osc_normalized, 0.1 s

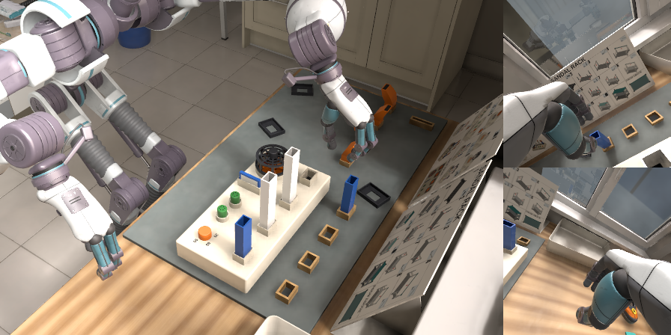R 642 -623 235, 0 0 -100, 97 -26 0, 45, tips 22 26 153, 30 90 155, 6 91 155. L 887 -88 241, -1 0 -100, -100 -1 1, 34, tips 21 -31 153, 34 -85 155, 9 -85 154. Base. Camera 1240 -1025 1077, -40 62 -68, 83 55 1

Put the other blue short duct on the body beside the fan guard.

[0.000, 0.000, 0.000, 0.000, 0.000, 0.000, 0.25, 0.000, 0.000, 0.000, 0.000, 0.000, 0.000, 0.000, 0.000, 0.000, 0.031, 0.032, -0.106, 0.000, 0.000, 0.000, 0.43, 0.000, 0.000, 0.000, 0.000, 0.000, 0.000, 0.000, 0.000, 0.000, 0.000, 0.000, 0.000]
